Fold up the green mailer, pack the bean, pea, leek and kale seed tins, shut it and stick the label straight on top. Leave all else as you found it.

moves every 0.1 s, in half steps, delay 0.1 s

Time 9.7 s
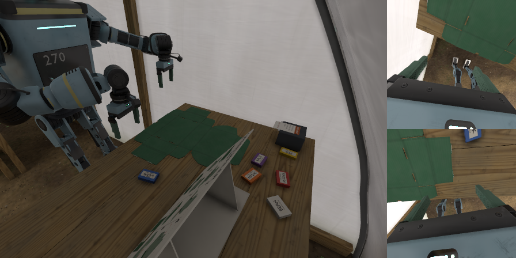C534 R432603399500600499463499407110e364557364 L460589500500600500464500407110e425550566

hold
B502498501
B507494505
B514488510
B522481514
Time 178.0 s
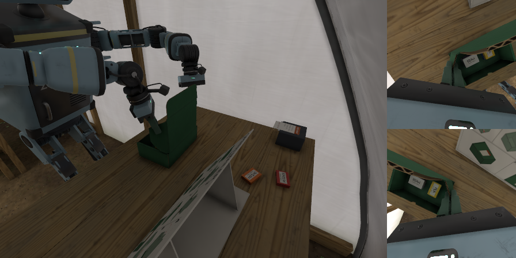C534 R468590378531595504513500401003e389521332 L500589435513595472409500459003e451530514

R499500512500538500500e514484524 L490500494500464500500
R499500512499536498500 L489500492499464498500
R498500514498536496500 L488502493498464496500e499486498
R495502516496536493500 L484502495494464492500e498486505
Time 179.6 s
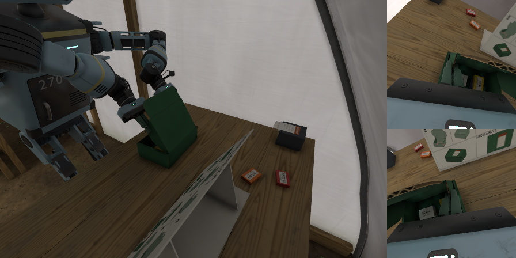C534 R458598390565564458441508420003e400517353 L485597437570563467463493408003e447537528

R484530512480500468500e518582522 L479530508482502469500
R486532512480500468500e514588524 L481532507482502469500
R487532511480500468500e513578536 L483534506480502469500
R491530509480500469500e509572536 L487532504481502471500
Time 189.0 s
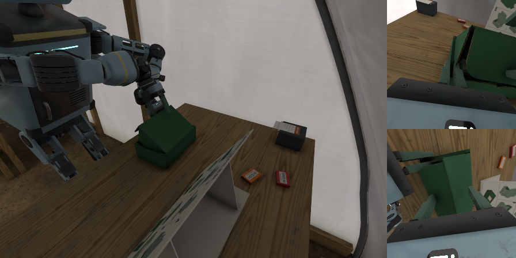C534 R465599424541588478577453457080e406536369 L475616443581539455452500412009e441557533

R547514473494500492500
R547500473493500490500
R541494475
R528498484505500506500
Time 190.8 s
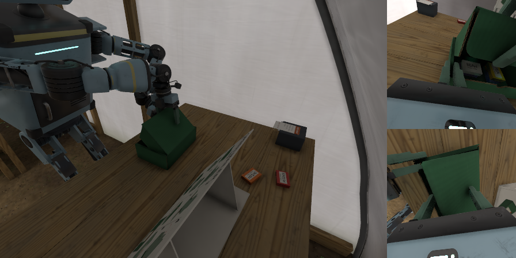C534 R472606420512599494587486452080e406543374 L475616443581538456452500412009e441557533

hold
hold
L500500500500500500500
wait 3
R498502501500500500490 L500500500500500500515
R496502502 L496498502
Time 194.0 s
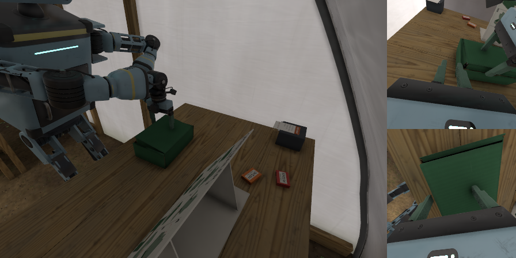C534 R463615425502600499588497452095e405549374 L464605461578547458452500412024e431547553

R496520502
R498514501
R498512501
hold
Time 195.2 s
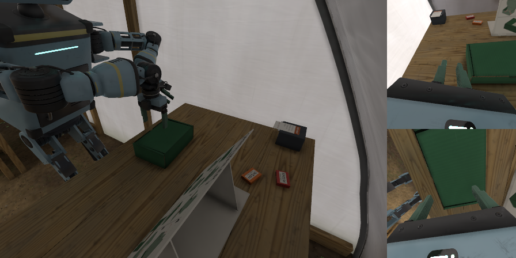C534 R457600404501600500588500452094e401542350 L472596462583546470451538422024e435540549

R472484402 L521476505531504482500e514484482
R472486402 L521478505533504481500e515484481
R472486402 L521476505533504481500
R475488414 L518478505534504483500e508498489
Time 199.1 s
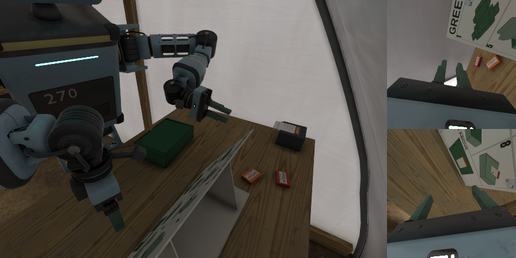C534 R452596306500600501561501420094e377539290 L529571373586518452485598509024e511532467

hold
hold
hold
hold
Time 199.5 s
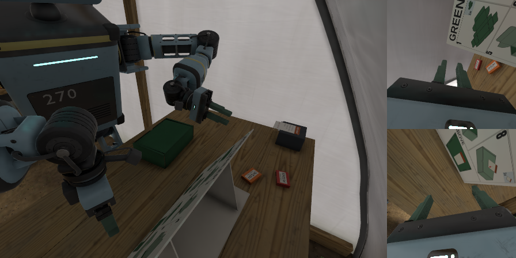C534 R450596305500600500560500420094e375539288 L528571372585518451485598509024e513532462

hold
hold
hold
hold
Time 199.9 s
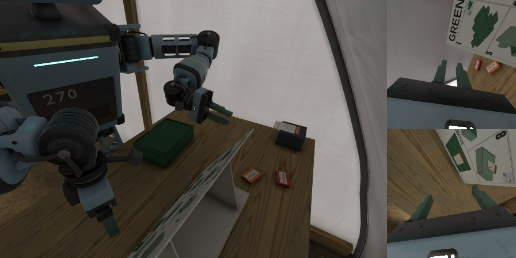C534 R450596305500600500560500420094e375539288 L529571371585518451485598509024e513532462

hold
L528514533500500500508
L553528567
L565536586e472532614
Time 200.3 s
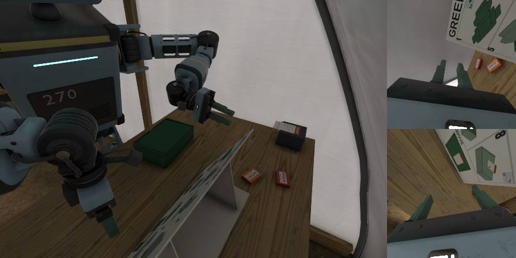C534 R450596304500600500560500420094e375539288 L533573375585518451485598509032e513532465

L563534583e466524608
L564536580e461522597
L563534578
L565534582
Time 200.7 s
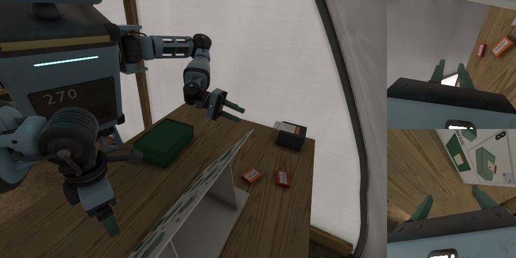C534 R451596305500600500560500420094e375539288 L546580393585518451485598509032e506538488

L562534581
L561536579
L563534578
L566534579
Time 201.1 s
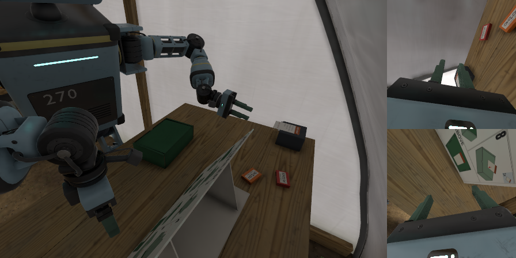C534 R451596305500600500560500420094e375539288 L560588411585517451485598509032e498539501

L566534579
L563534578
L565534577
L568536576
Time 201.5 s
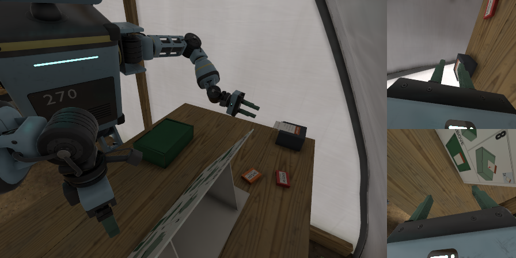C534 R451596305500600500560500420094e375539288 L573595428585517450485599509032e493539507

L572536569
L569532549
L560524526
L537514511
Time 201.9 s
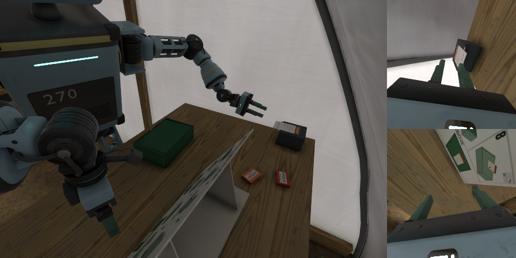C534 R451596305500600500560500420094e375539288 L588602441585517450486599509032e496540504

L513504503
L500500500
hold
hold
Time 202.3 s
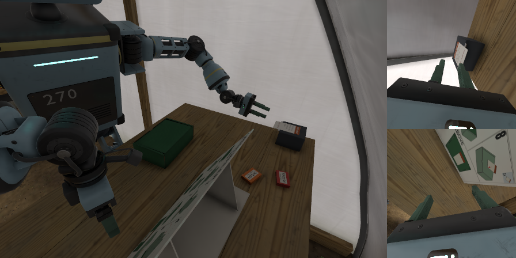C534 R450596305500600500560500420094e375539288 L591603442585517450486599509032e498541501

hold
L519536493501502502500
L536566487499504503500
L545564478
L548538474
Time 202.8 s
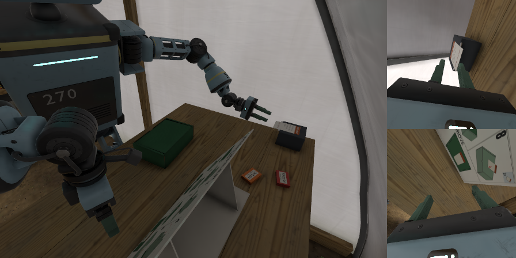C534 R450596305500600500560500420094e375539288 L595609441584518449485598509032e502545494

L539518476
L529508481
L515504490
hold
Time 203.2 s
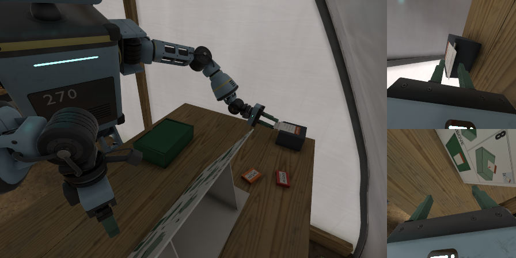C534 R451596305500600500560500420094e375539288 L603615436584517449485598509032e506551483

hold
L500498500
L500498500500500500468
hold
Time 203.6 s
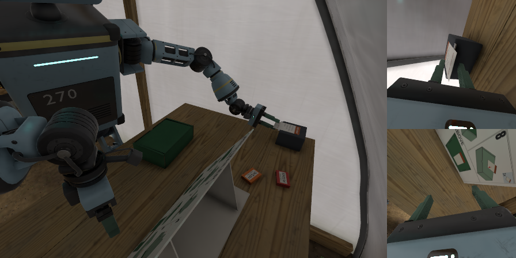C534 R451596305500600500560500420094e375539288 L604615435584517449485598509032e507551482

hold
hold
hold
hold
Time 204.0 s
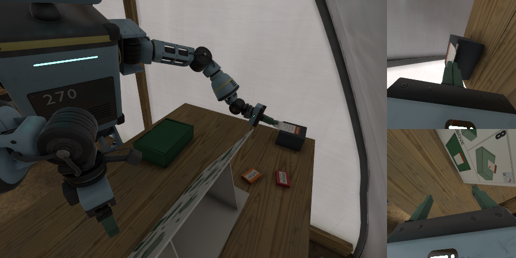C534 R450596305500600500560500420094e375539288 L604614435584516449486599508000e507551482

hold
hold
L494486501
L486460498
L471432490
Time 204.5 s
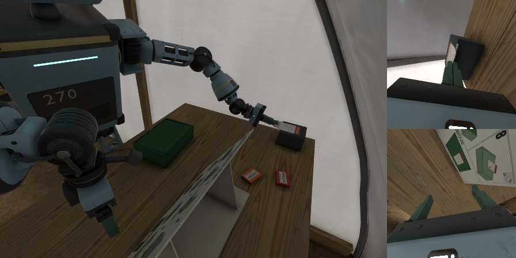C534 R451596305500600500560500420094e375539288 L604613435584517449485599508000e506550483

L459420480
L447418466
L442424455499502498500
L439430445497502495500
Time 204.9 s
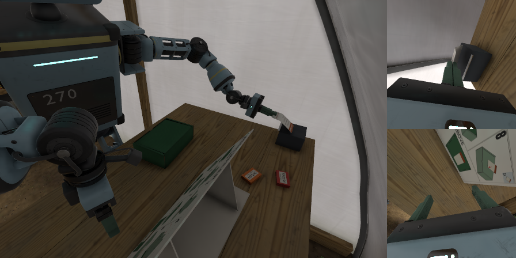C534 R450596305500600500560500420094e375539288 L596598431584518449484598509000e501542496

L435436441497500495500
L433442437495500494500
L432442435494500492500
L435448436492500493500
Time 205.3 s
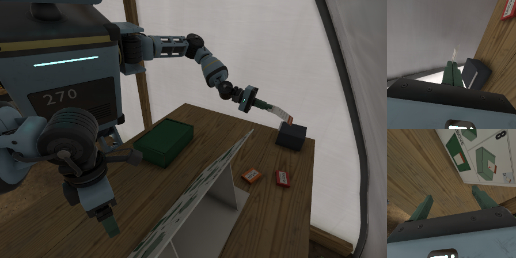C534 R451596305500600500560500420094e375539288 L582584419585514449488599506000e497539502

L434446434491500491500
L432448433490500489500
L431448432490498489500e523496469
L432452433491498491500e526492463
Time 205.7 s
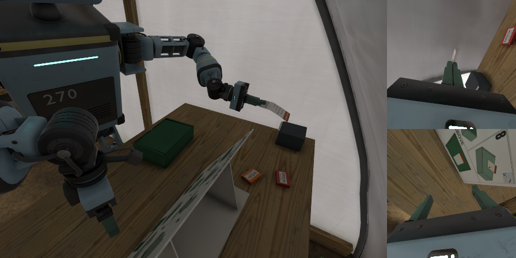C534 R451596305500600500560500420094e375539288 L566571403586504449495600499000e500539498

L432450433494500492500
L430456434
L429456433
L428458431501500502500
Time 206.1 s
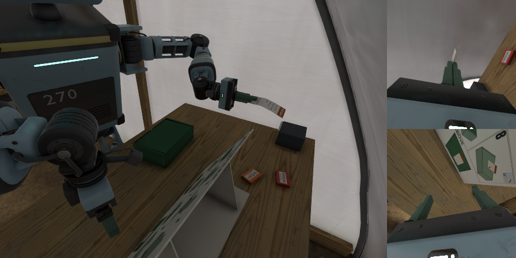C534 R451596305500600500560500420094e375539288 L553562390586499449499600496000e504538491

L429460433504500504500e529484428
L430462434506500508500e526476418
L427464433509500509500e525476414
L424466432509502509500e518474402
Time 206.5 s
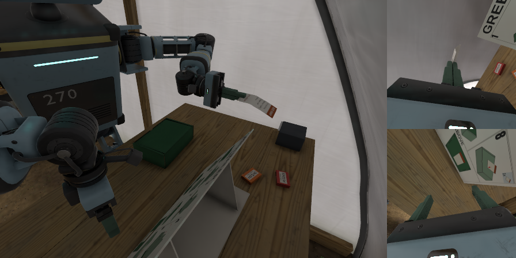C534 R451596305500600500560500420094e375539288 L537554375586503449496600499000e511535475

L425468434509502509500e512470398
L424468432509500509500e508470394
L425468434506500508500e498472392
L423470433505500506500e490474389
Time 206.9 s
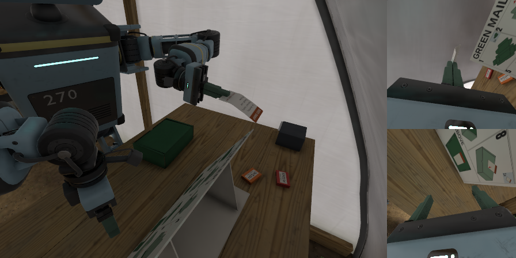C534 R451596305500600500560500420094e375539288 L521546361585513449489599506000e514529454

L423470433e480472387
L423470433502500504500
L423472435
L432474444
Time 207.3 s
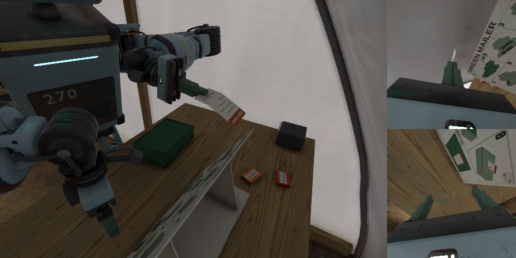C534 R451596305500600500560500420094e375539288 L503539344584518449485598509000e509522424

L447480455
L470488475
hold
hold
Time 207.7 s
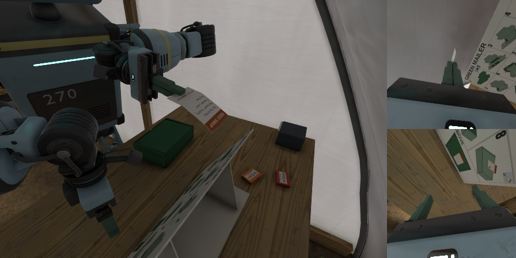C534 R450596305500600500560500420094e375539288 L493536336584518449485598509000e504521415

hold
hold
hold
B497501503
B490503512
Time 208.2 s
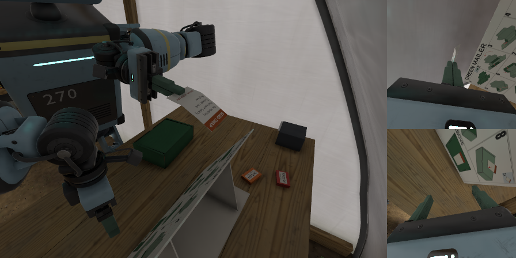C534 R451596305500600500560500420094e375539288 L493535336584518449485598509000e504521415

B480506525
B469509539
B459512550
L496498506 B451514560
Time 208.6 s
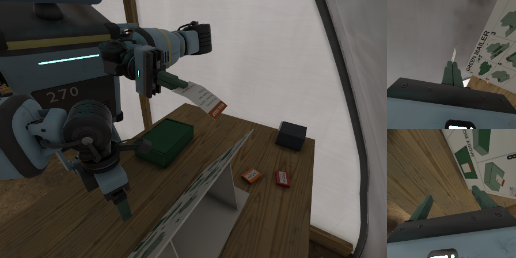C534 R454596316500600501565501424094e380539295 L495536351588518455484598508000e500521431

B445515568
B441516574
B438516576
B438516576
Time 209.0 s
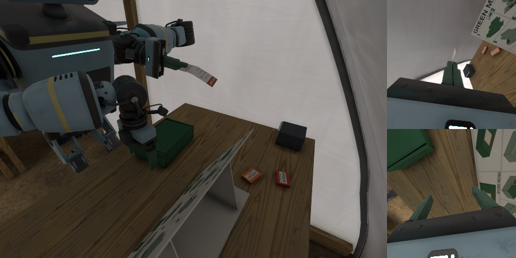C534 R460596354500600500579500438094e392539318 L493536396595518473483598504000e483521475

B441516573
B445515568
B451513561
B459511552
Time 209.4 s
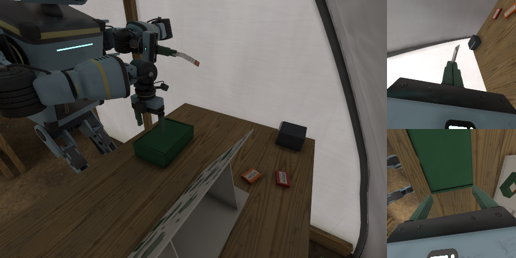C534 R457596396500600500590500457094e398539346 L480535445598517494483598500000e453521519

B468509541
B478507527
B489504514
hold
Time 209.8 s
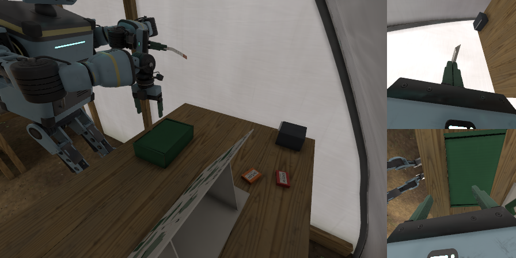C534 R451596420500600500595500469094e400539363 L467535470598517507483598498000e432521541

hold
hold
hold
hold
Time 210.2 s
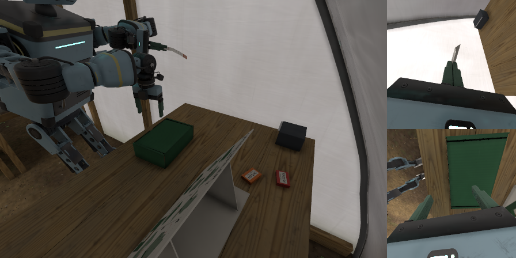C534 R452596420500600500595500469094e400539363 L468536471598518507482598498000e431521542

hold
hold
R502500499500502500460 L501506497
R508498494500516500460 L501532488499508498500
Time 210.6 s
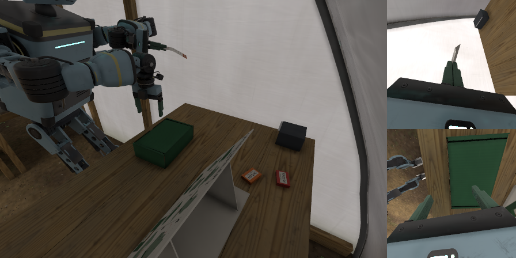C534 R451596421500600500595500469094e400539363 L467536471598518507482598498000e431521542

R516496488500530500460 L502560481499514498500
R522496480500538500460 L504574476499518498500
R525494479500540500473 L503578474499518498500e504538503
R528496475500538500500 L501578475501518497500e503536501
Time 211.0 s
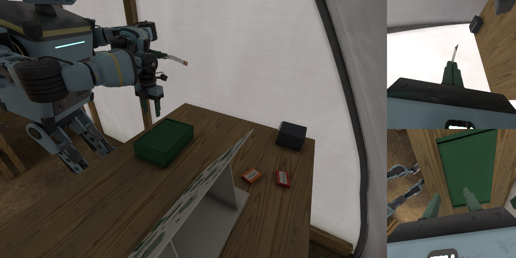C534 R454595418500600500588500452047e400539364 L468546468599516499484599499000e432528542

R530496474500538500500 L503578474500518496500e501538497
R531496473500538500500 L503576474498518496500
R533496472500538500500 L503578474499520498500
R533500472500538500500 L501578475499520498500
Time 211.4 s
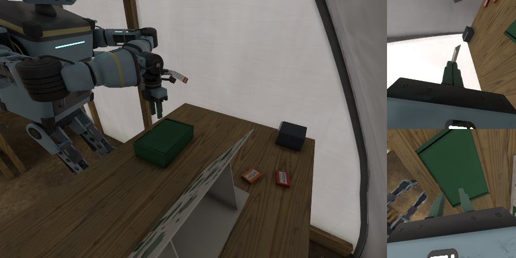C534 R460594413500600500570500429035e400539365 L469563462598513486487599501000e432536542

R533498472500538500500 L501574475499518498500e498536496
R533500472500540500500 L499576471499518498500e497534490
R531500473499538498500 L498574470501518497500e496536488
R529502477499538498500 L495572462501520497500e496536482
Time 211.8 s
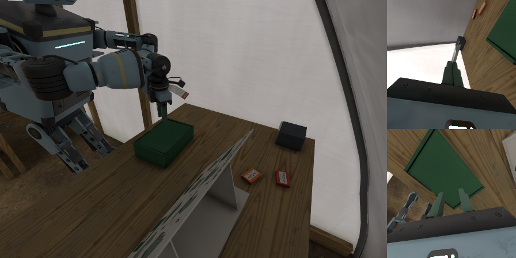C534 R468594407499600501547501412035e402539367 L469579456596512473488599502000e432544541

R525504479498538501500 L492566453499520498500e498536474
R523504480500538500500 L487554442499516498500e498534459
R519506484500538500500 L483546435499512498500e497534448
R511502490500538500500 L481528429499508498500e494526438
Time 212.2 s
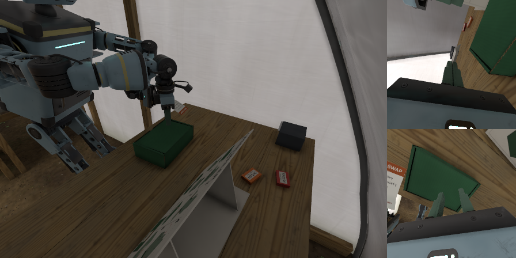C534 R473595402500600500520500402035e403539370 L468594447591510460491599504000e431553535

R503508496500538500500 L477522427500506500500e492524435
R500506500499538498500 L475510423e489518432
R498508501500538500500 L474504426500502500500e487516433
R500508500500540500500 L475500427500504500500e486514436
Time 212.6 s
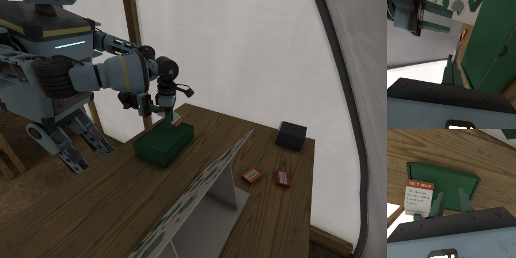C534 R475596401500600500491500400035e404540371 L464599431589509456492600504000e429558521

R500510500500538500500 L477502431e485512443
R500508500500534500500 L482502446500502500500
R500506500500530500500 L485500461
R500506500500522500500 L491500478
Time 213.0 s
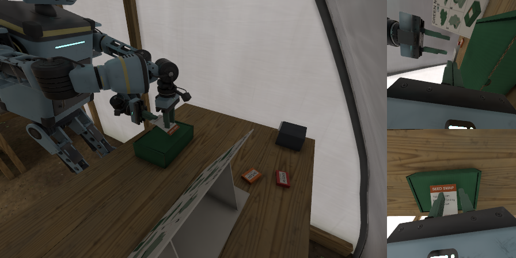C534 R475598401500600500464500407035e404541371 L459599416589509454492600504000e426561508

R500502500500512500500 L496500488500502500500
L500500496
R500500500 L499500498
hold
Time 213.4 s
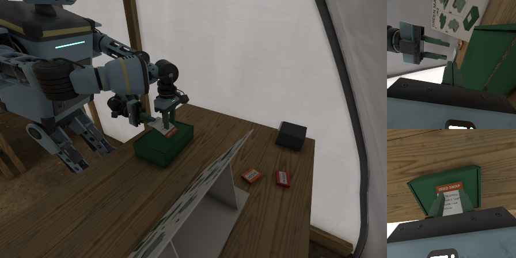C534 R475598401500600500454500411035e403541371 L458599413588509454492600504000e425561506

hold
hold
R500518504500502500500 L499520503505500506500
R501536506 L498540505508500512500
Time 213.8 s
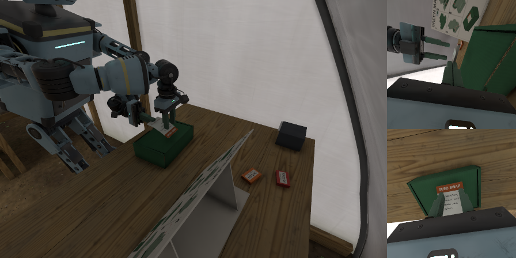C534 R475599401500600500454500411035e403541371 L458599413588509454492600504000e425561506

R502544508e504514512 L496548506505500511500e496514500
R502540508 L495542507504500507500e494514496
R500540509 L492534506e494514496
R499544507498502501500 L493526504
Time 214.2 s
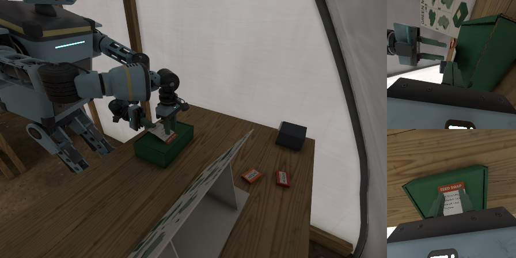C534 R475608403500600500453500412035e404544373 L457609414587517454485598508000e424564506

R502538504 L496514502
R501536502500500500500
R500528500
R498522501
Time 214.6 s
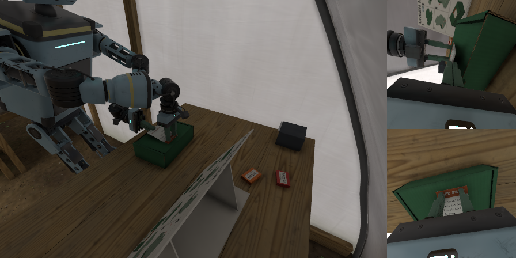C534 R475616403500600500453500412035e404549376 L457612415587517454485598508000e423566506

R500514500
hold
hold
hold
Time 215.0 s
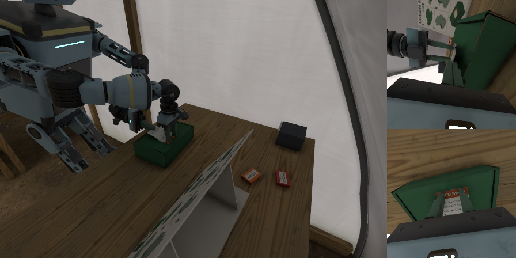C534 R475616403500600500453500412035e404550376 L457612415587518454484598508000e423566506

R500510500 L500494500500500500512
R500508500 L500490500
hold
L498496501
